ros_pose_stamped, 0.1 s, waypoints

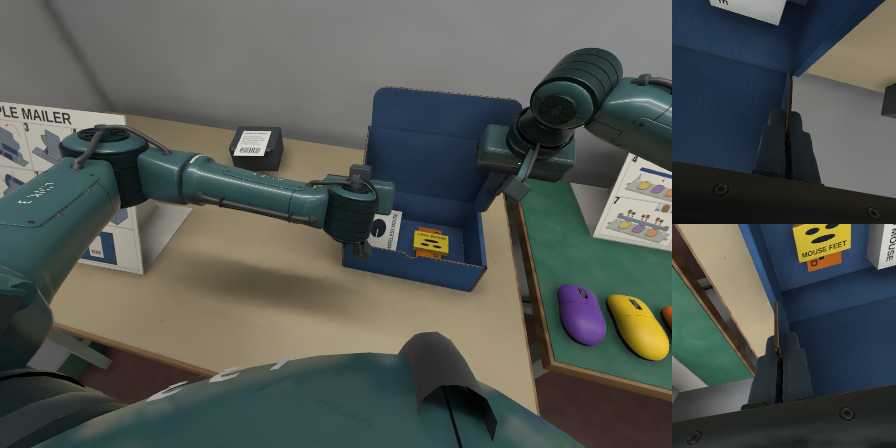R 546 -131 183, 36 0 -93, 1 100 1, 2. L 540 93 143, 87 8 -49, -9 100 -1, 2. Base. Head 16 48. Camera 104 22 515, 64 18 -74, 28 -96 0
right_pose: {position: {x: 0.5462, y: -0.1305, z: 0.1827}, orientation: {x: 0.004, y: 0.984, z: 0.003, w: 0.181}}
right_gripper: {position: 0.0021}
left_pose: {position: {x: 0.5404, y: 0.0931, z: 0.1435}, orientation: {x: -0.041, y: 0.861, z: 0.021, w: 0.506}}
left_gripper: {position: 0.0021}
base: {forward: 0.0000, left: 0.0000, turn_left: 0.000}
head: {pan: 0.279, tilt: 0.840}

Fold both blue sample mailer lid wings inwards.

right_pose: {position: {x: 0.5244, y: -0.1314, z: 0.1611}, orientation: {x: -0.013, y: 0.959, z: 0.005, w: 0.282}}
right_gripper: {position: 0.0000}
left_pose: {position: {x: 0.5291, y: 0.0934, z: 0.1245}, orientation: {x: -0.027, y: 0.806, z: 0.019, w: 0.591}}
left_gripper: {position: 0.0005}
base: {forward: -0.0002, left: -0.0002, turn_left: -0.001}
head: {pan: 0.269, tilt: 0.840}
